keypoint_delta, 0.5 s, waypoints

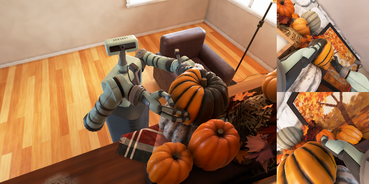R 108 397 307, 99 3 12, 13 -9 -99, 4, tips 45 75 59, 17 89 104, 2 93 106. L 117 452 460, -79 -20 -57, -60 39 70, 25, tips 47 -87 63, 22 -121 81, 5 -129 85. Camera 2209, -2 75 66, 100 3 0

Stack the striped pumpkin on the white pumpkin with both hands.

R501507503500501499499502508t500500500i500490503m500490503 L493505498505499496484511517t500500500i500500500m499512511
